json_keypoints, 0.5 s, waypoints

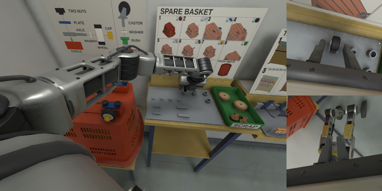R 325 -222 971, -28 46 -84, -10 -89 -45, 13. L 639 141 832, 42 24 -87, 49 -87 0, 44. Base. Head 35 44. Camera 107 47 1246, 59 41 -69, 57 -82 0
{"right": {"points": [358.4, -276.7, 1072.5, 326.5, -207.1, 978.6, 323.1, -236.6, 963.8]}, "left": {"points": [587.7, 112.1, 936.6, 654.0, 113.1, 831.6, 623.1, 168.6, 831.9]}, "base": [0.0, 0.0, 0.000], "head": [0.612, 0.768]}

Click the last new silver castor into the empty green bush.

{"right": {"points": [358.7, -275.9, 1072.7, 326.3, -207.1, 978.5, 323.0, -236.6, 963.9]}, "left": {"points": [587.7, 112.1, 948.6, 643.4, 132.1, 843.7, 633.7, 149.6, 843.8]}, "head": [0.610, 0.768]}
